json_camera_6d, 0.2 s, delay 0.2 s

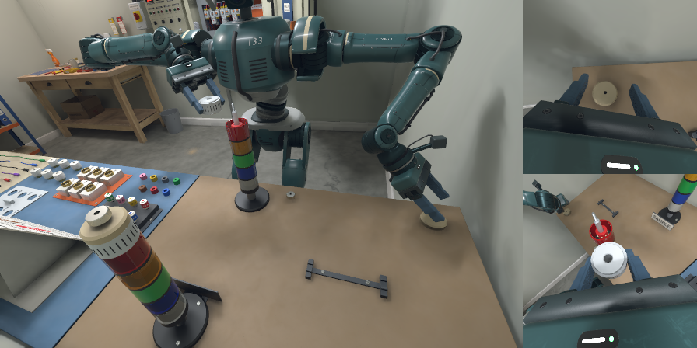R -134 -182 614, 56 82 -9, -76 47 -45, 54. L 418 72 552, 68 73 0, -59 55 -59, 74. Base. Camera 500, -13 -79 -60
{"right": {"position": [-0.134, -0.182, 0.614], "rotation": [0.326, -0.314, -0.891, -0.761, 0.472, -0.445], "gripper": 0.054}, "left": {"position": [0.418, 0.072, 0.552], "rotation": [0.435, -0.403, -0.805, -0.591, 0.547, -0.593], "gripper": 0.074}, "base": [0.000, 0.000, 0.000]}

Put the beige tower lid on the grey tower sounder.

{"right": {"position": [-0.121, -0.218, 0.583], "rotation": [0.321, -0.320, -0.891, -0.757, 0.478, -0.445], "gripper": 0.051}, "left": {"position": [0.418, 0.072, 0.552], "rotation": [0.435, -0.403, -0.805, -0.591, 0.547, -0.593], "gripper": 0.074}, "base": [0.000, 0.000, 0.000]}
